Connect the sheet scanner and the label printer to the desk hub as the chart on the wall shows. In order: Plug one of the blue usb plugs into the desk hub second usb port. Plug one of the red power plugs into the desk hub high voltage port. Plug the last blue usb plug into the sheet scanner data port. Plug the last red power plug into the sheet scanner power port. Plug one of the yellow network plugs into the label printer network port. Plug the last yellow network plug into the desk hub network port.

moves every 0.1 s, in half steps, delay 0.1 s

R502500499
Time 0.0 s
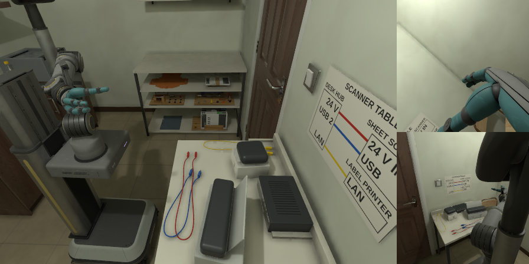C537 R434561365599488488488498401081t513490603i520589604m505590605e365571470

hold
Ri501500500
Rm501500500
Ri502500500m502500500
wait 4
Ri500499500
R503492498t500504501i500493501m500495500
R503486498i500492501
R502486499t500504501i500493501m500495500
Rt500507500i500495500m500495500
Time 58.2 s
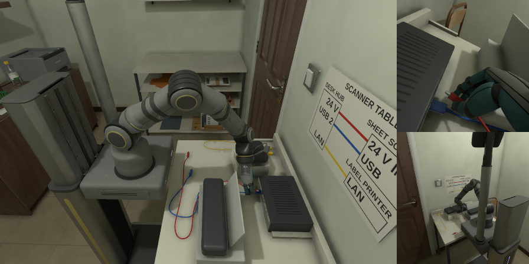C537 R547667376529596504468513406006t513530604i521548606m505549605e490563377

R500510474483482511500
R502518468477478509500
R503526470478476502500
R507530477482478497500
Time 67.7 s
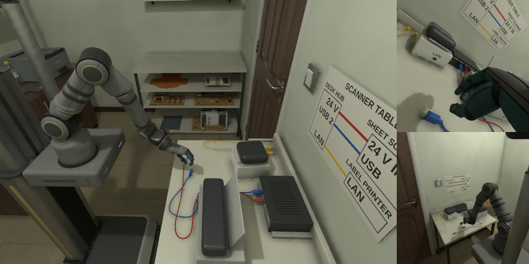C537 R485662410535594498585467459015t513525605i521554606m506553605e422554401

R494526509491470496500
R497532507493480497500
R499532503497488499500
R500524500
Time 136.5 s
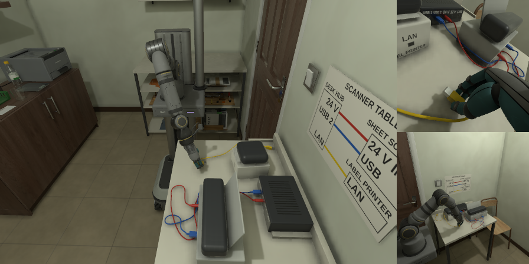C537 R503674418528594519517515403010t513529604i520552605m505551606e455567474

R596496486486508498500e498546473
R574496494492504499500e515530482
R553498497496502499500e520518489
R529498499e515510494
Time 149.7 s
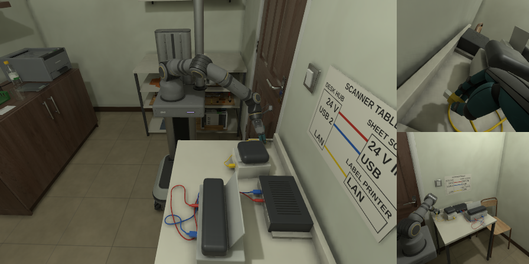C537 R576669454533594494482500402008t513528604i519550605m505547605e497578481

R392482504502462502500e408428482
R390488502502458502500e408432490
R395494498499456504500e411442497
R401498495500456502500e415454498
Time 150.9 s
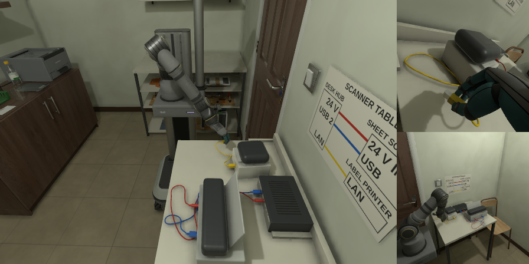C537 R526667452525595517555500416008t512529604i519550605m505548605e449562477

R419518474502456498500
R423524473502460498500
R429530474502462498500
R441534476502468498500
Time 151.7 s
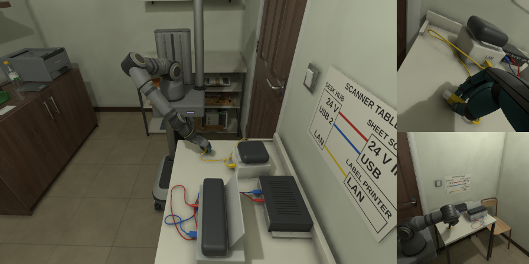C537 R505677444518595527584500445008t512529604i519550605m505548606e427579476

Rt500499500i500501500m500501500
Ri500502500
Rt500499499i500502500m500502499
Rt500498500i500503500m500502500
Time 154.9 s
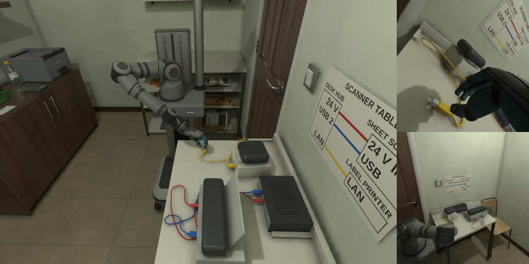C537 R502669445534593488579465450015t513526604i520553605m505553605e406591492

R496498497504510501500
R493496495508518501500
R491496492511524504500
R490494490513530504500
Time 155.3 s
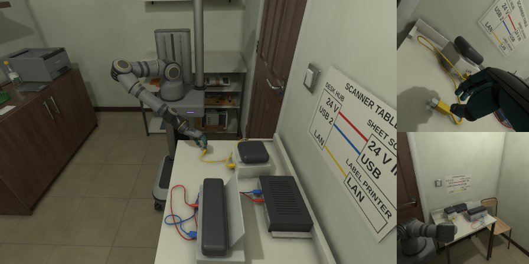C537 R501669445532594489574467441015t513526604i520553605m505553605e408587491

R490494488515534507500
R490494488513536506500e533452485
R490494488513534506500e533456487
R491494492511530504500e528464491
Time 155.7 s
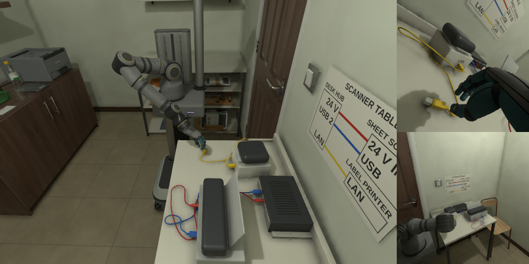C537 R499668443527596491561476424015t513526604i520553605m505553605e414578488

R491494492508524503500
R495496495504514503500
R496500497502506502500
hold
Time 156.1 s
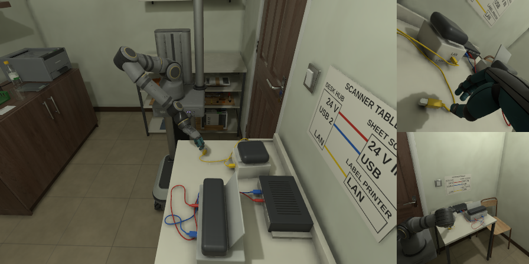C537 R498667442524597492553479418015t513526604i520553605m505553605e417574487

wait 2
R500498500
B500498504
B501495512
B502490521
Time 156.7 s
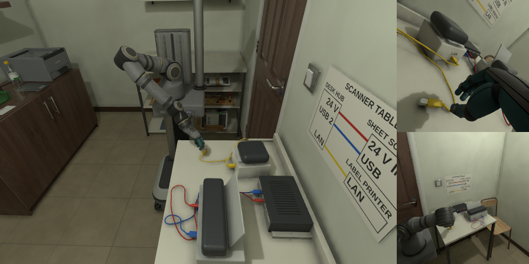C537 R498667442524597492554480418015t513526604i520553605m505553605e418573486

B503486530
B503481539
B504478548
B505474556
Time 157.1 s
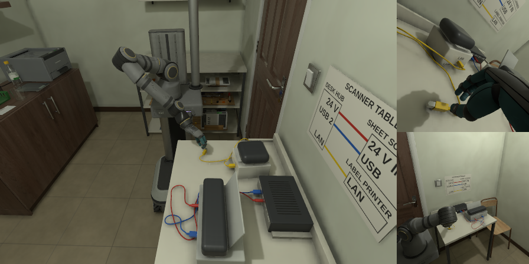C537 R501667446525597495562480424015t513526604i520553605m505553605e417573481

B506471563
B507468569
B508466575
B508464580
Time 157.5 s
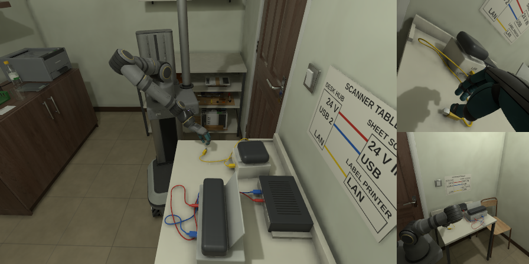C537 R507667453526597499575480437015t513526604i520553605m505553605e417573472

B509462584
B509460586
B509459588
B509459589
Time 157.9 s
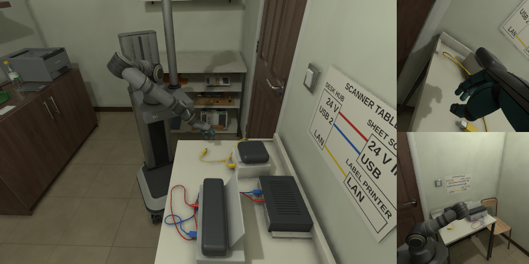C537 R511667463525597505588480457015t513526604i520553605m505553605e419573460

B510460589
B510460588
B509461586
B508462583
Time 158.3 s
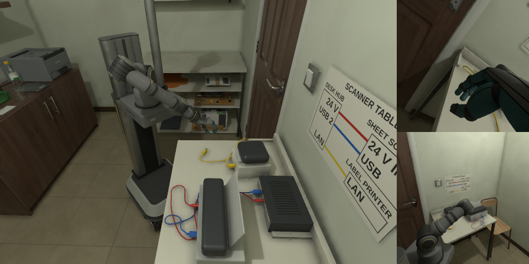C537 R513667474523597511596480480015t513526604i520553605m505553605e425573449

B508464578
B508467573
B507469567
B506472561
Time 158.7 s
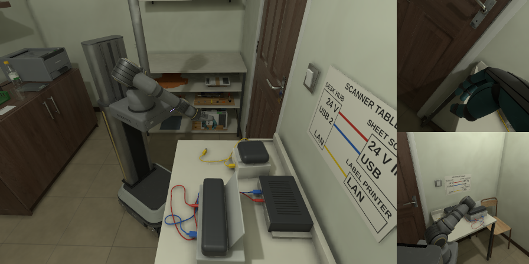C537 R513667484520597516598480500015t513526604i520553605m505553605e432573441

B505475554
B504479546
B503483537
B502487528
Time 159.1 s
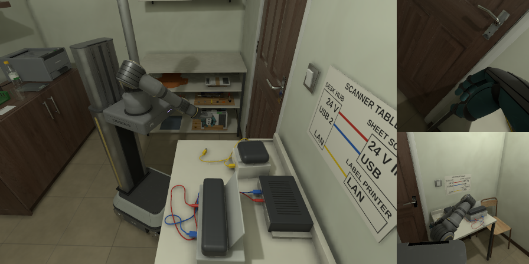C537 R511667490518597518597480513015t513526604i520553605m505553605e437573436

B501491519
B501496510
hold
hold
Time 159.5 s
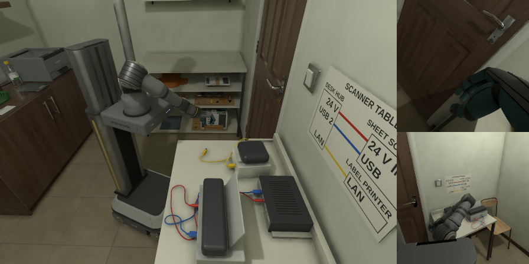C537 R511667491517597519597480517015t513526604i520553605m505553605e439573435

hold
hold
B500499501
B502493505
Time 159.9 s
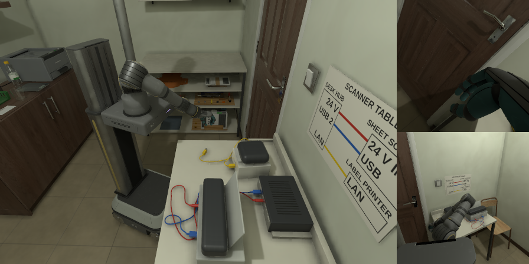C537 R511667491517597519597480517015t513526604i520553605m505553605e439573435

B505483512
B508471520
B510460528
B513451535
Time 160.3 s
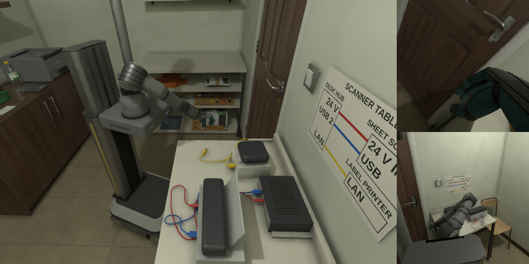C537 R509667487516597520596480521015t513526604i520553605m505553605e440573427

B516443541
B518437545
B520433548
B520431550
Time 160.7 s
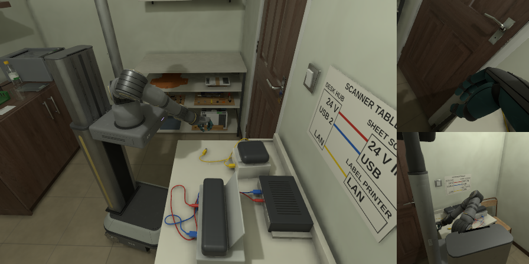C537 R506667474514597522592480533015t513526604i520553605m505553605e444573407

B520431550
B520433549
B519437546
B517443542
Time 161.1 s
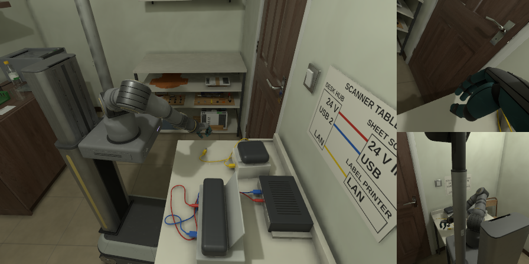C537 R504667461510597523587480545015t513526604i520553605m505553605e452573385

B514450536
B511459529
B508469522
B505481514
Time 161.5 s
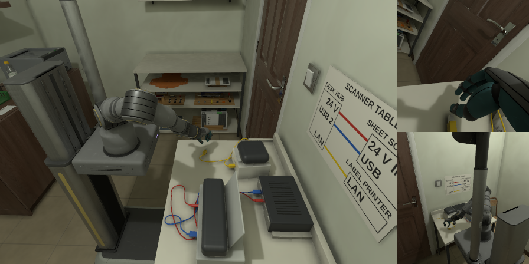C537 R504667452508597524583480552015t513526604i520553605m505553605e459573372

hold
hold
hold
hold
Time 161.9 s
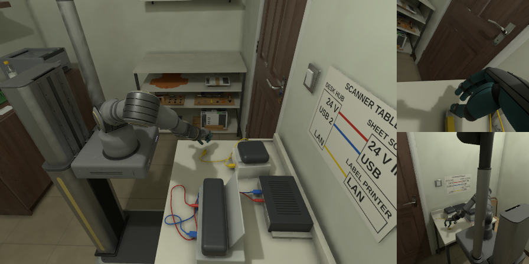C537 R504667451508597524582480553015t513526604i520553605m505553605e460573371

hold
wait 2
E491501
E466505
E432509
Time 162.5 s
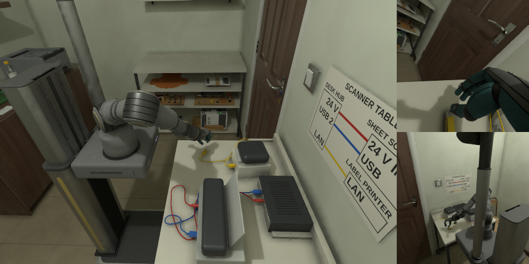C537 R504667451508597524582480553015t513526604i520553605m505553605e460573371

E399514
E377516
E373517
E387515
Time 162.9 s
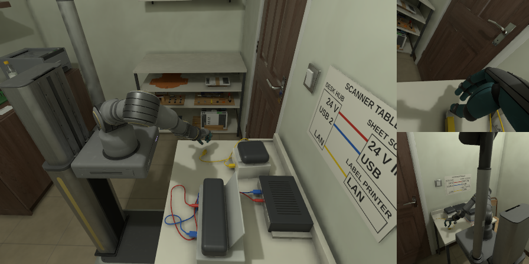C537 R504667451508597524582480553015t513526604i520553605m505553605e460573371

E418511
hold
hold
hold
